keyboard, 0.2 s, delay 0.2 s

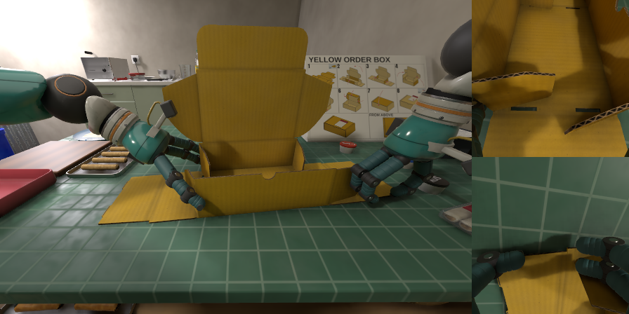R 259 205 262, -13 99 9, -97 -10 -21, 48, tips 0 -33 129, 12 32 131, -12 32 130. L -63 184 305, 78 62 8, 11 -1 -99, 126, tips 0 91 136, 12 -74 145, -12 -72 147. Base. Head 0 26. Camera 217, 0 43 90, 100 0 0

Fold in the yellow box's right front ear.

R> a22 w15
